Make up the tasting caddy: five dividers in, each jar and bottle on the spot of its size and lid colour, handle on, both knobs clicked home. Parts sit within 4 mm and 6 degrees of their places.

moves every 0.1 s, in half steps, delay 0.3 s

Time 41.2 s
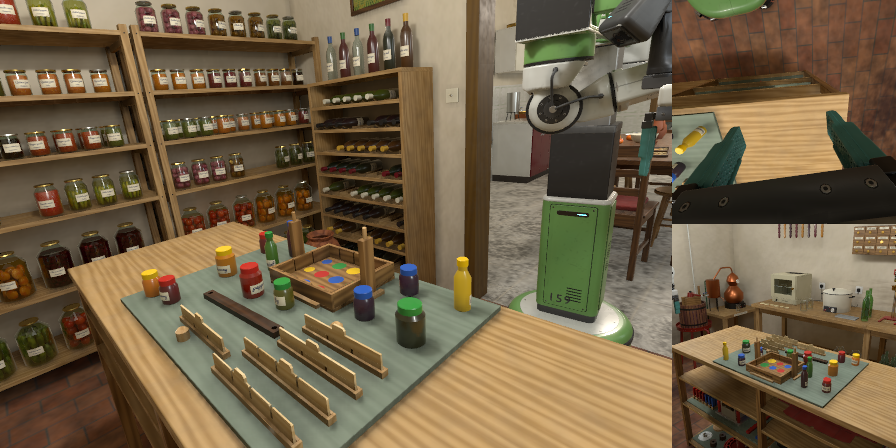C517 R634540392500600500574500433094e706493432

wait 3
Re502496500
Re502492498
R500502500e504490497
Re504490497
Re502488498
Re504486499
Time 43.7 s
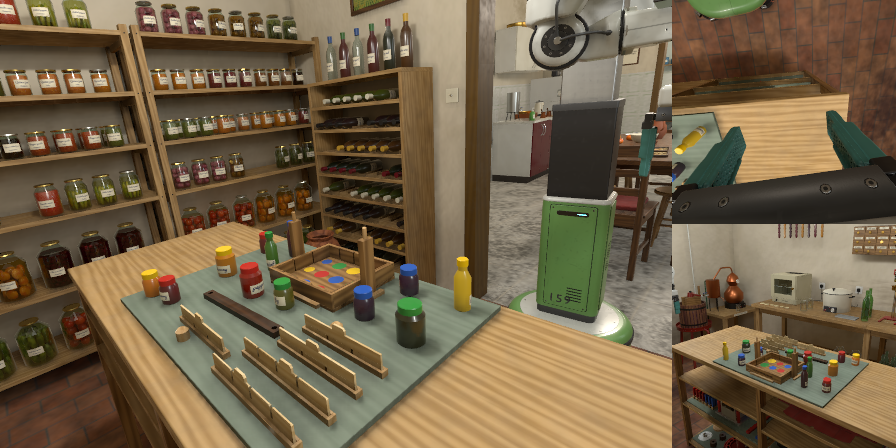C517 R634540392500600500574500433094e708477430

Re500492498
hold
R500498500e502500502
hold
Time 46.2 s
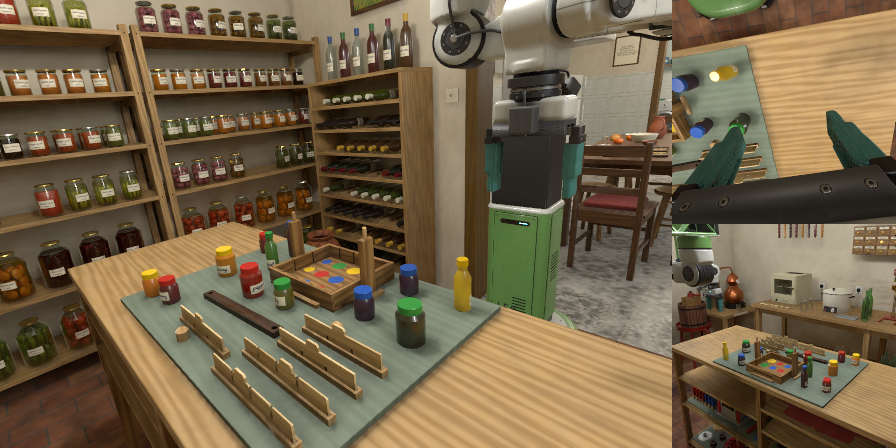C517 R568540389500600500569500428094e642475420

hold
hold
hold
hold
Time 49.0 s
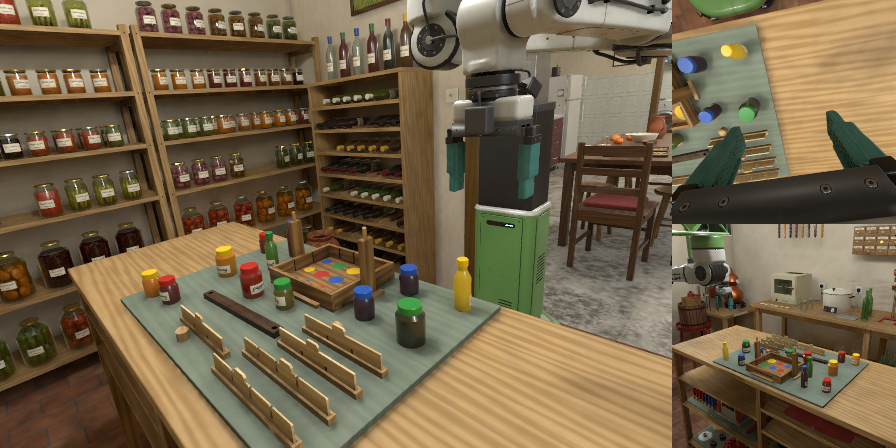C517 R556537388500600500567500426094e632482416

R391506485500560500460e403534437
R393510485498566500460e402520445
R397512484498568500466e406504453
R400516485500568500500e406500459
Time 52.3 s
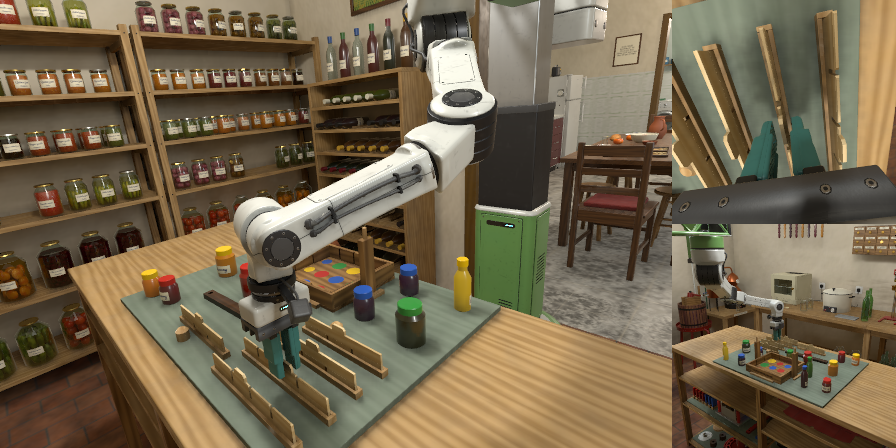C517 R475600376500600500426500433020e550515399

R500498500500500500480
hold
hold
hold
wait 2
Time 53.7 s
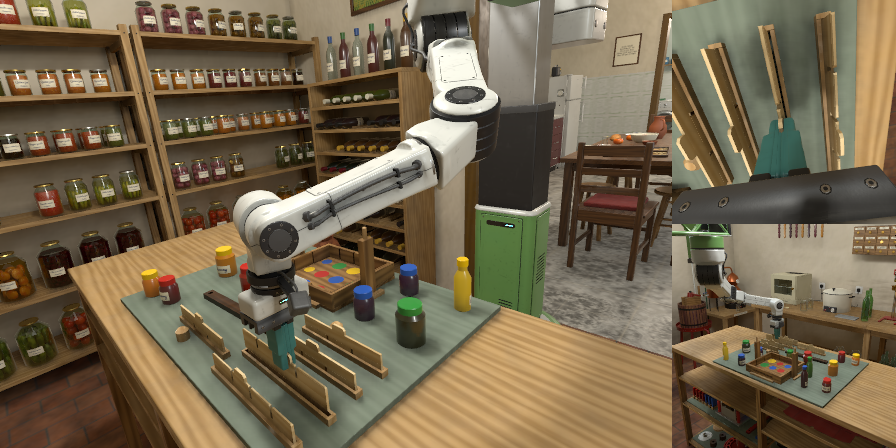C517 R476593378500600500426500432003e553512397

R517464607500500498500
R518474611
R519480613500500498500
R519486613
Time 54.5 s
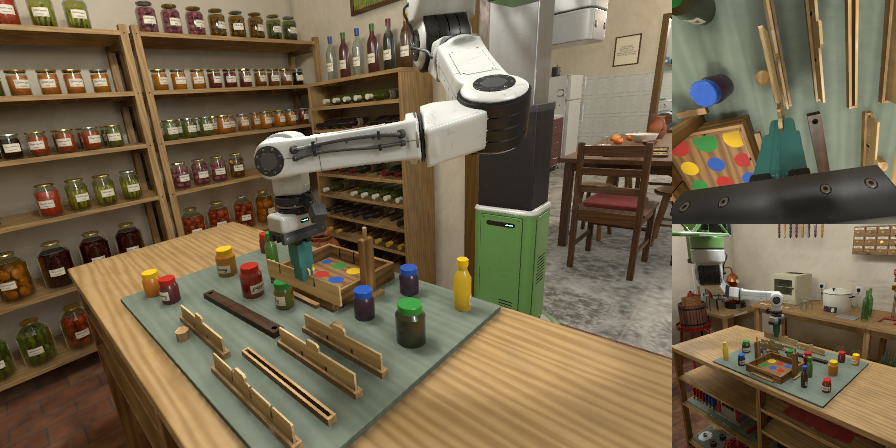C517 R483578421501600498426499432003e560511396

R519502613500500498500
R518506611
R516522599500500498500
R513534581500500498500
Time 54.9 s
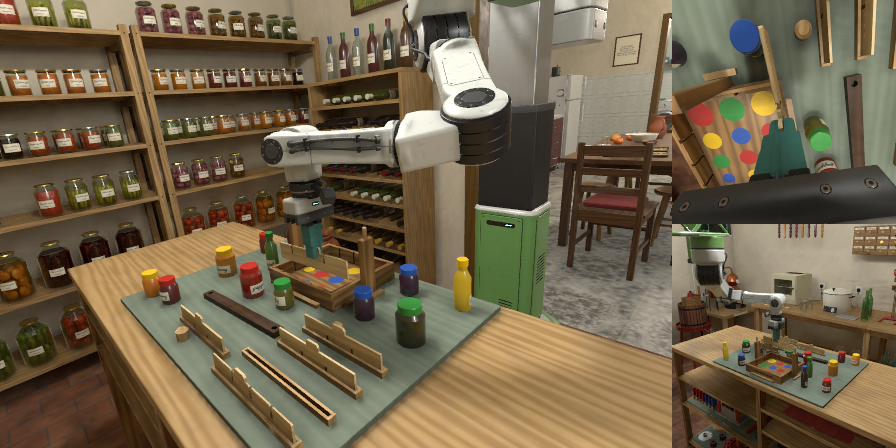C517 R487578445502600497426500432003e553516399

R508540550
R503536520e492512510
R501522504e500504502
hold
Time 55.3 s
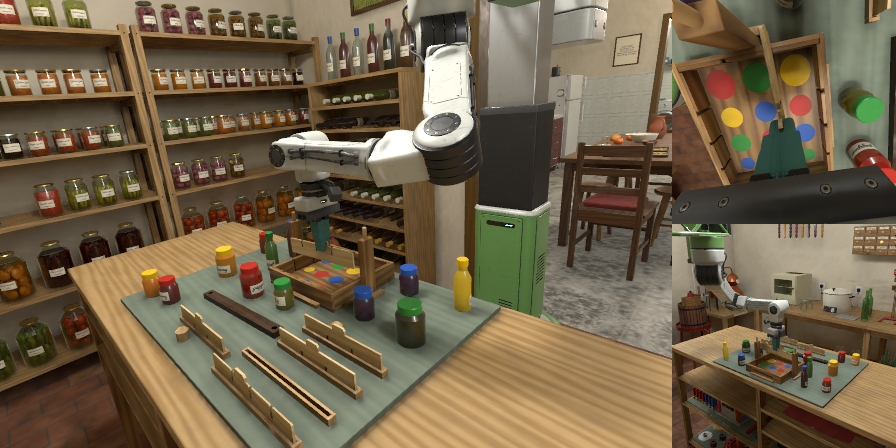C517 R489584462503600497426500432003e546524405

R500500500
hold
hold
R496500501
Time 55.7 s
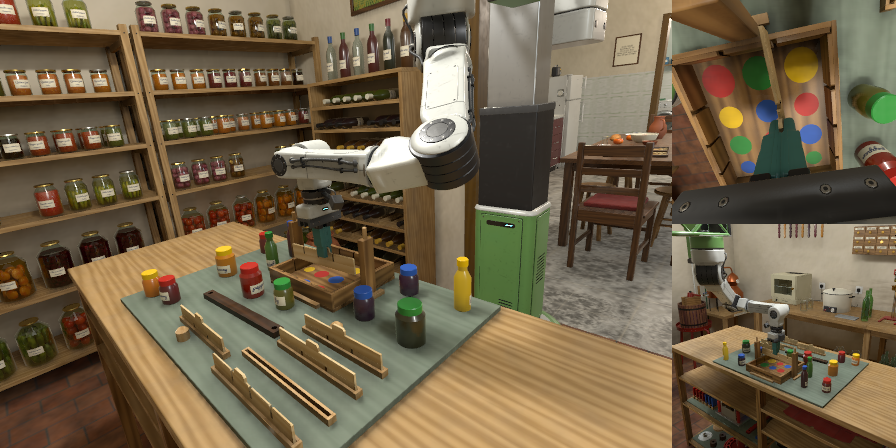C517 R489587462503600497426500432003e546524405

R490500502
R492502502
R496504501
R500506500
R500508500
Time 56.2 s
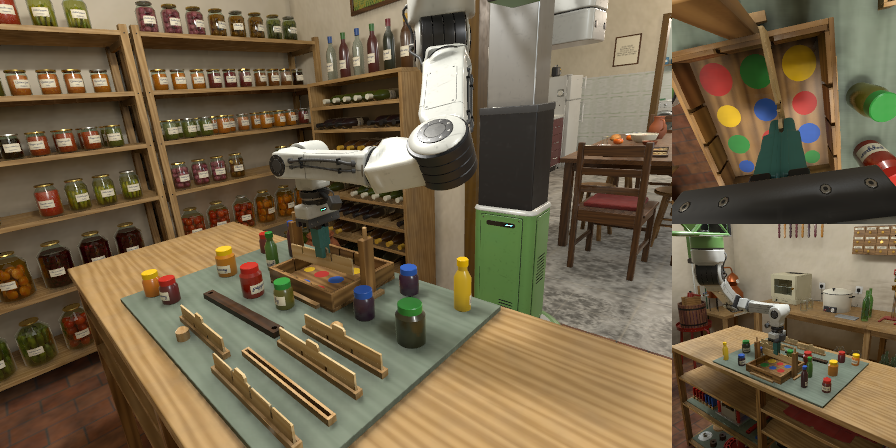C517 R488587462503600497426500432003e545525406

R500510500
R498510500
R499508502
R500508502500500502500
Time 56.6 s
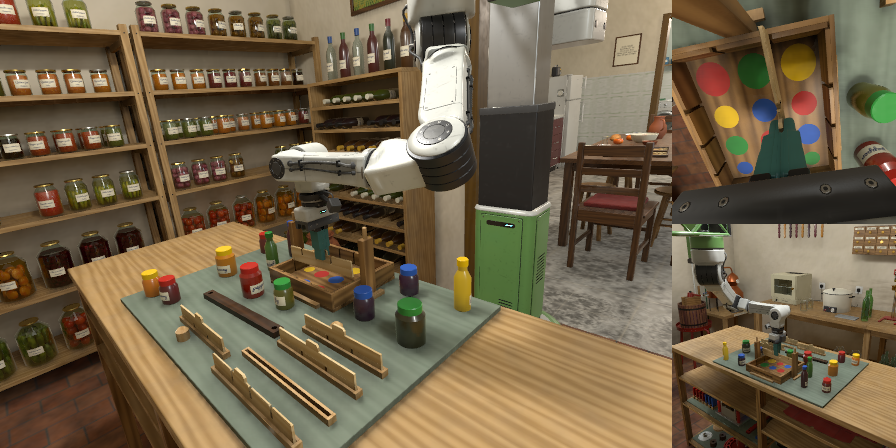C517 R488589462503600497426500432003e545525406

R500508500503500503500
R500510500505500505500
R502510500
R502510500502500501500
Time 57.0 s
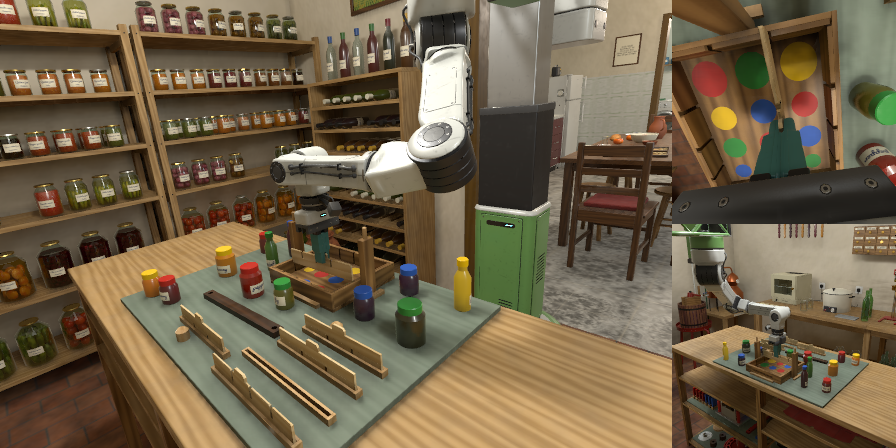C517 R488591462502600498426500432003e546526406

R500510500
R500512500
R500512500
R500510500
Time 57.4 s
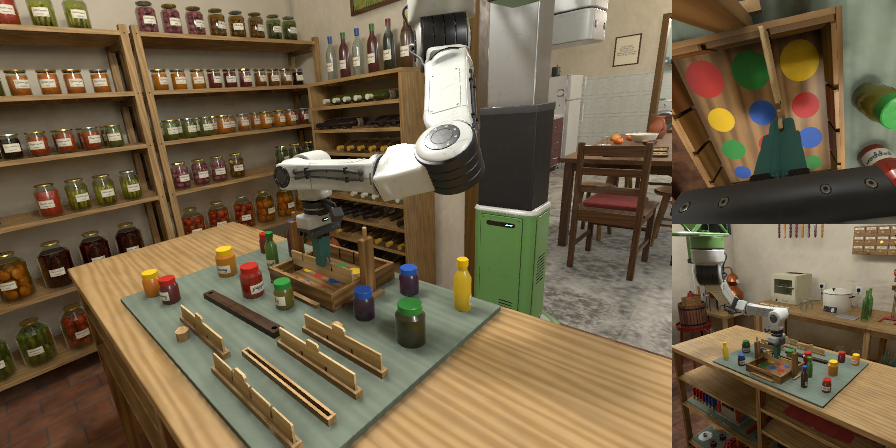C517 R488594462500600500426500432003e548527407

R500510500
R500510500
R500510500
R500510500
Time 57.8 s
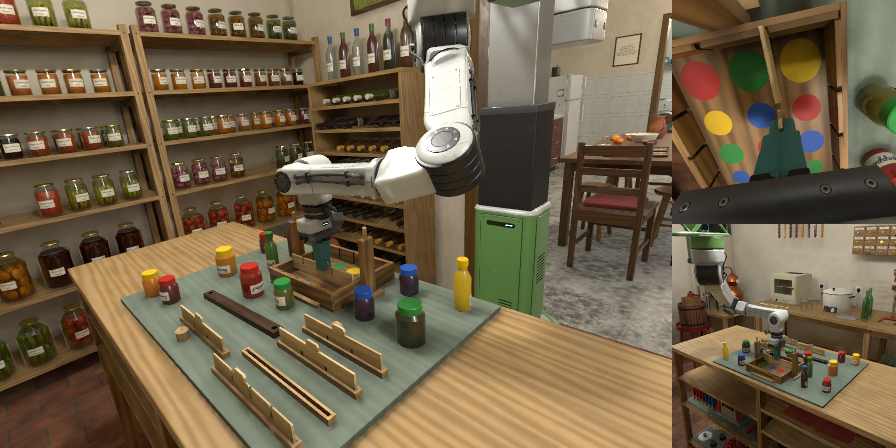C517 R488596462500600500426500432003e549528407

R500510500
R502508500
R500504500500500502512
hold
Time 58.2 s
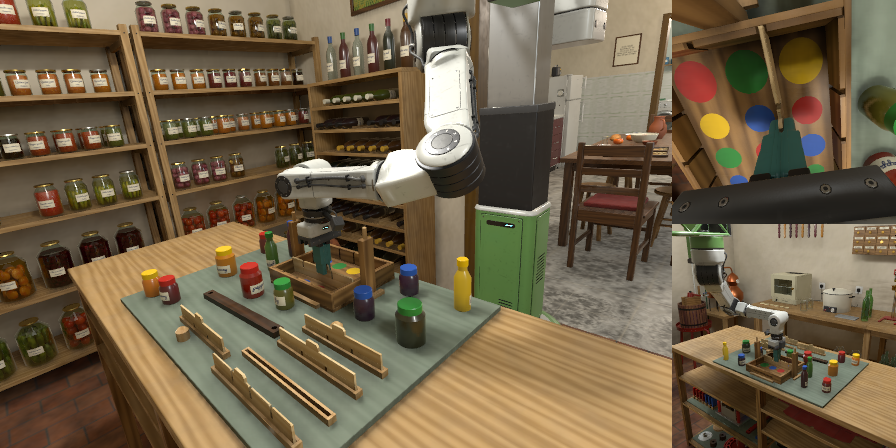C517 R488598462500600500426500432003e549529408

R500502500
hold
hold
hold
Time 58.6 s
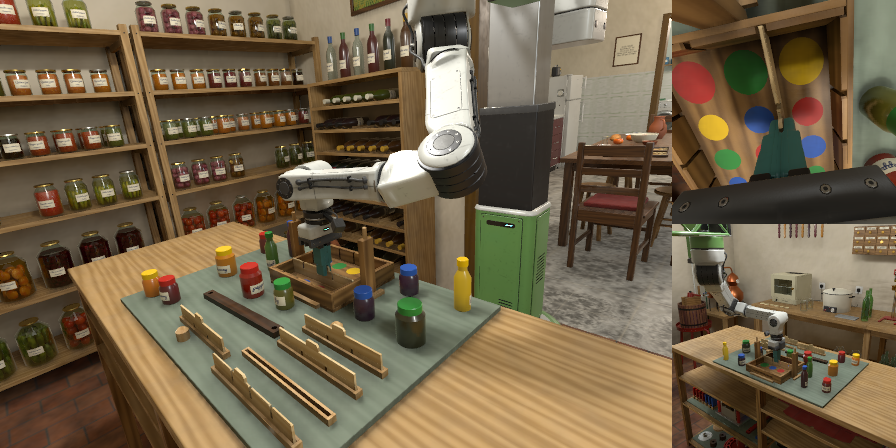C517 R488599462500600500426500432003e550529408

hold
hold
hold
hold
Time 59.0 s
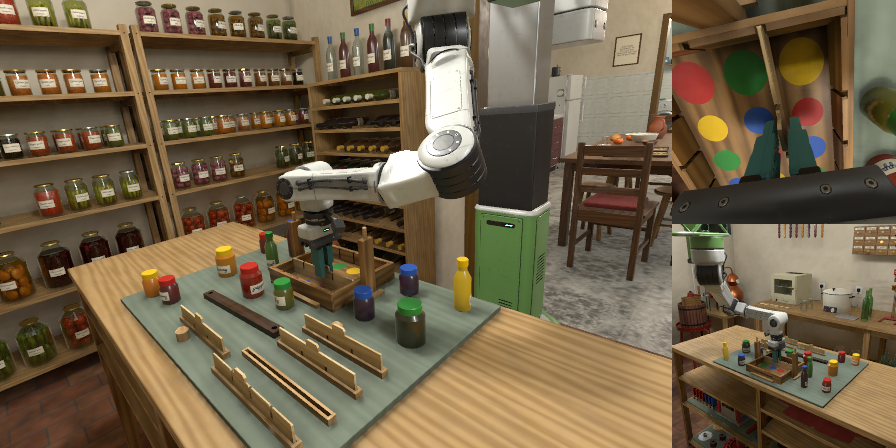C517 R488599462500600500426500432015e550529408

R500480502
R500460500
R499438496
R497428488500498498505
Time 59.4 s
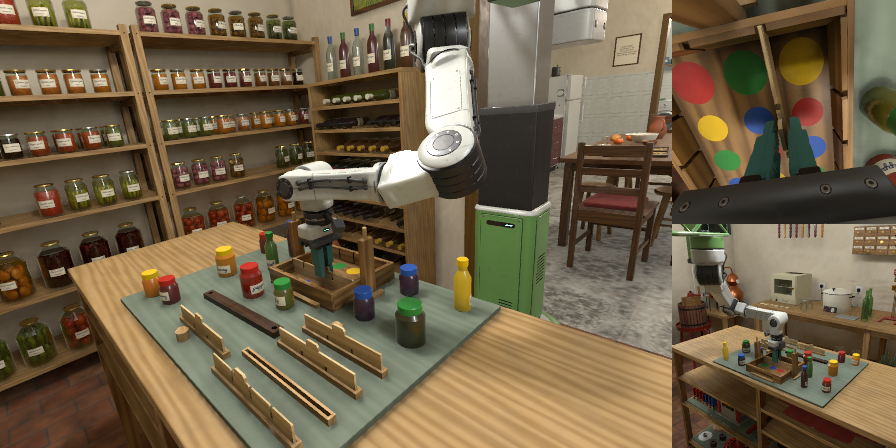C517 R488598462500600500426500432015e549529407

R489438462500480498500
R480456433500460500500
R475472420500446500500
R475482422500438500500
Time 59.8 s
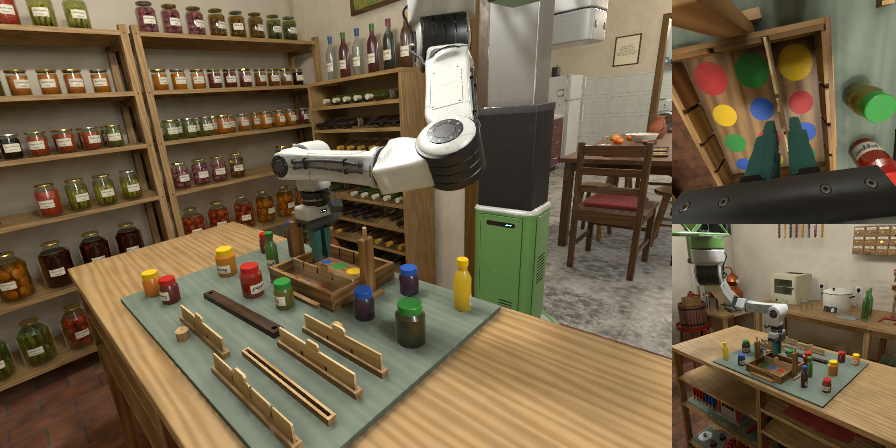C517 R487584459500600500430500428017e549524404

R477490429500432500500e520504499
R480492433500430500500
R481494439500432500500
R482496441500432500500
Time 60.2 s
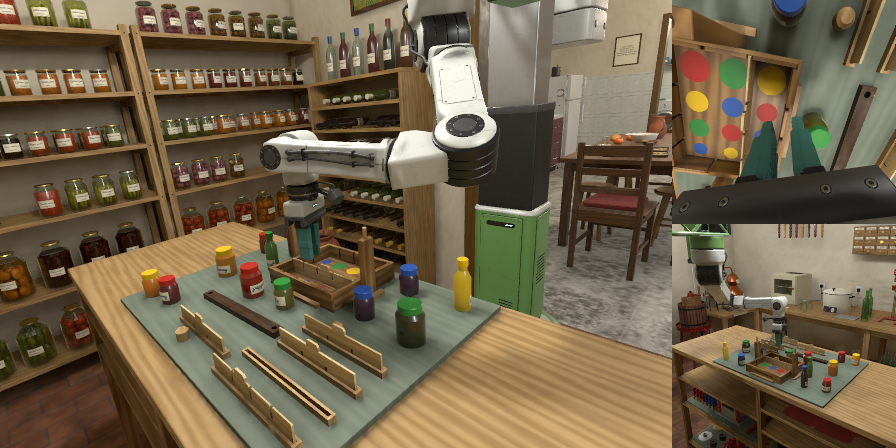C517 R482580442500600500468500405020e554524403

R482498443500432500500
R483498445498434500500
R483500448498434500500e498508507
R483498446500432500500e495506505
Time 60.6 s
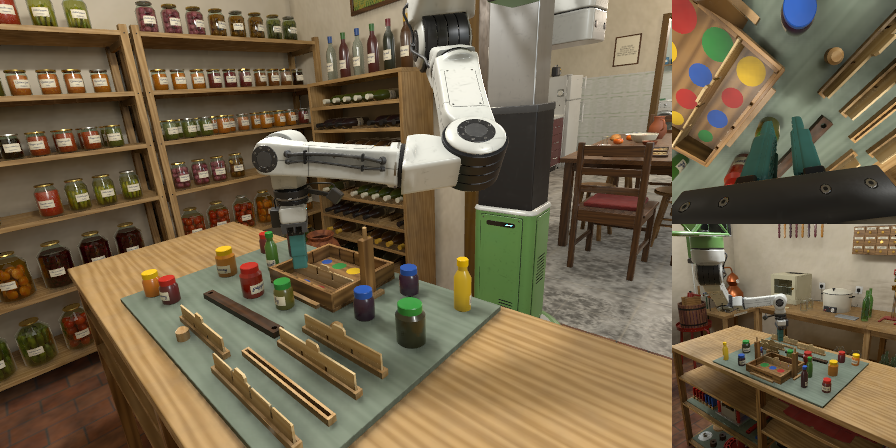C517 R478579429500600501518501402020e556527405

R483498446500432500500e493508506
R483500448500432500500e492510508
R483500448498434500500e489508507
R483500446498434500500e487504505
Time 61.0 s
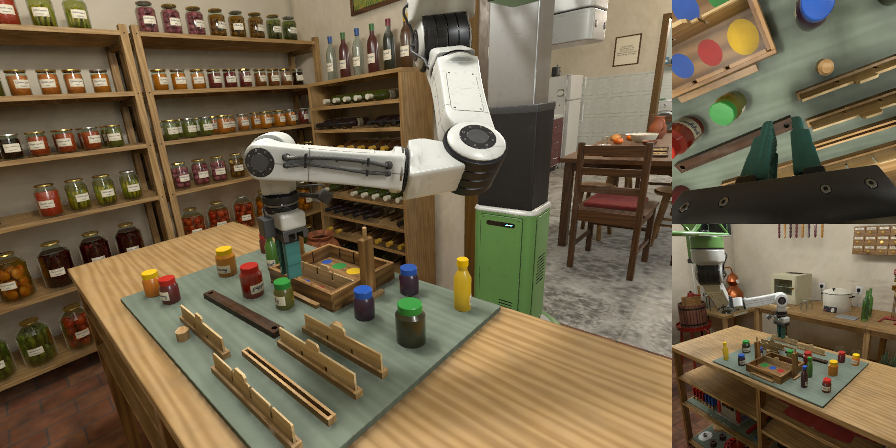C517 R474579418500600501563500422020e556528406

R483500446500432500500e485504506
R483502446500432500500e482502504
R483502445500432500500e482500504
R480502443498432500500e480496503
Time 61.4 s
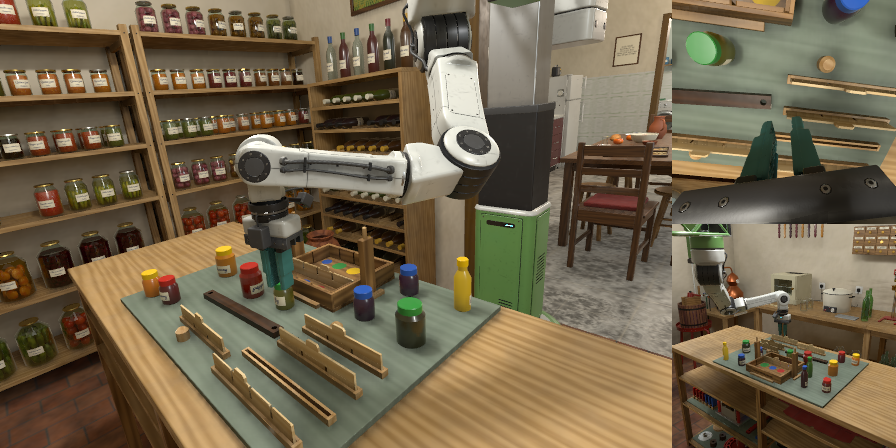C517 R470579406500600501593500462020e553530408

R480504441498432500500e476492502
R481506437498434500500e473490498
R479508431500434500500e468486497
R476512426498434500500e462480497
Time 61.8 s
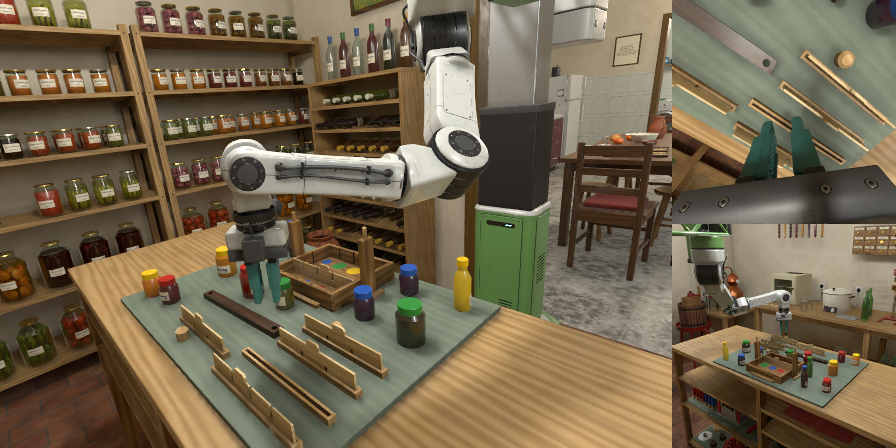C517 R466580394500600500599500512020e548529408

R475520424498438500500
R475528424499448502500
R483534446500468502500
R491530471
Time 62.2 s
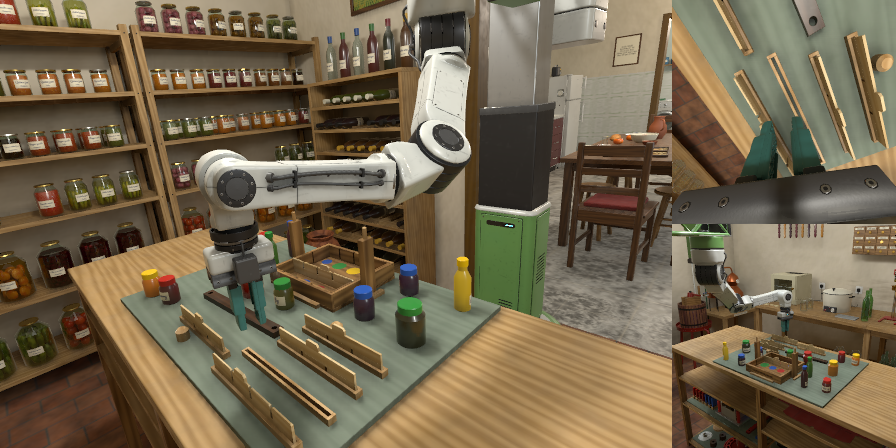C517 R461583379500600500583499556020e539525408

R497518488498500500500
hold
hold
hold
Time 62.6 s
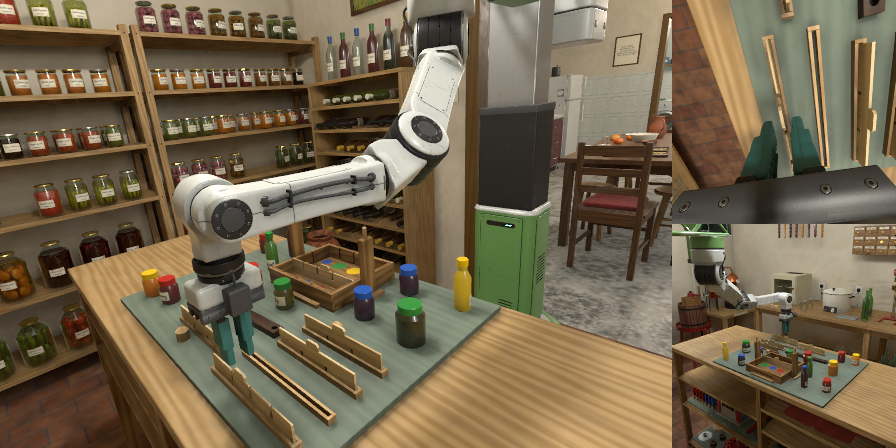C517 R459589371500600501574500568020e533522408

R500512500
R500526498
R501542498
R502548500498500500500
R500542500
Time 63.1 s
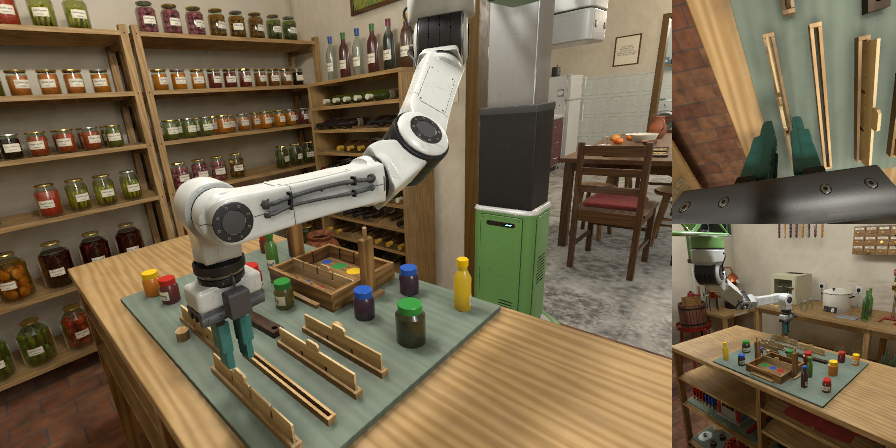C517 R459591371500600500574500567020e532522409

R500528500498500500480
R500514500
hold
hold
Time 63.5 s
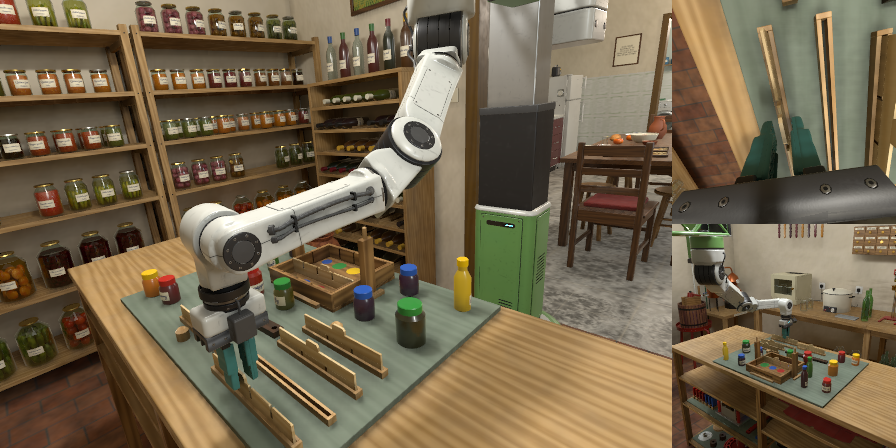C517 R459600370500600500574500567020e530524411

hold
hold
hold
hold
